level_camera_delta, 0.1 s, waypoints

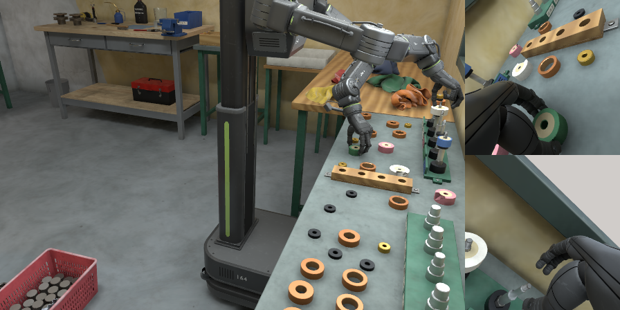R 699 400 1219, 4 100 1, 91 -3 -42, 41, tips 12 13 105, 20 66 105, 5 66 106, -9 33 55, -18 33 50. L 416 545 1183, -1 100 -1, -45 1 89, 37, tips 13 -16 104, 20 -65 105, 5 -64 104, -8 -34 53, -18 -33 48. Base. Camera 563, 0 43 90, 100 0 0

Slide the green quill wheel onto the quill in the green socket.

R494500492500499500500t500500500i500500500m500500500r500500500l501500499 L500499500500500500485t501482496i499512498m500509498r500500498l501499498 B500500500
